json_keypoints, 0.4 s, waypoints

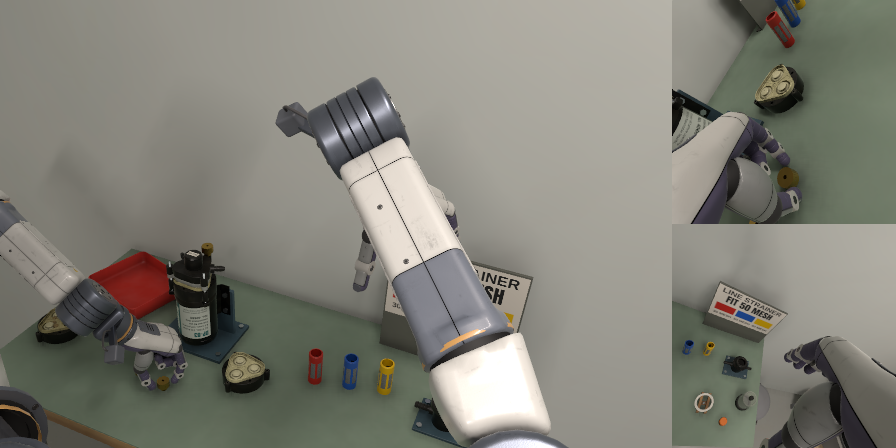R 513 -216 474, 0 0 -100, 100 0 0, 96, tips 15 -12 123, 21 106 124, 4 106 125, -13 107 122, -28 104 102. L 446 204 25, -1 0 -100, -95 33 0, 15, tips 13 -26 124, 16 -67 125, 6 -44 68, -10 -42 59, -22 -40 55. Camera 13 -544 875, 66 55 -52, 67 -74 6
{"right": {"points": [513.3, -215.7, 593.6, 455.3, -215.9, 473.6, 571.3, -215.8, 473.6], "thumb": [14.9, -12.0, 123.1], "index": [21.1, 105.6, 124.2], "middle": [3.9, 106.3, 125.3], "ring": [-12.5, 106.7, 121.6], "little": [-28.1, 104.4, 102.2]}, "left": {"points": [447.0, 204.2, 145.1, 430.0, 209.6, 25.2, 462.7, 198.3, 25.0], "thumb": [13.5, -25.8, 123.9], "index": [15.7, -67.0, 124.9], "middle": [6.4, -43.9, 68.0], "ring": [-9.7, -42.3, 59.4], "little": [-22.0, -40.2, 54.5]}}

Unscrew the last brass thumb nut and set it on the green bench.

{"right": {"points": [513.3, -215.9, 593.5, 455.4, -216.0, 473.5, 571.4, -215.9, 473.5]}, "left": {"points": [459.5, 210.0, 288.2, 445.5, 222.8, 168.4, 471.3, 197.7, 168.1], "thumb": [14.1, -25.7, 123.9], "index": [15.4, -67.9, 125.6], "middle": [6.5, -43.7, 74.3], "ring": [-9.6, -39.7, 65.7], "little": [-21.0, -39.5, 58.4]}}
